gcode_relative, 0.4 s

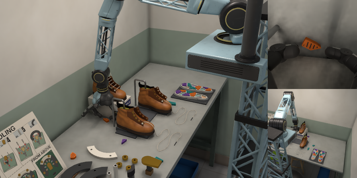R 653 197 19, 3 -6 -100, 98 19 1, 47, tips 0 -36 158, 30 124 157, 0 34 160, -30 125 157. Camera -323 1329 945, 51 -74 -45, -83 -55 -3

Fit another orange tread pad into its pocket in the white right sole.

G91 G1 X-0.6 Y0.4 Z-6.8 A-0.1 B0.0 C-0.5 S47.1
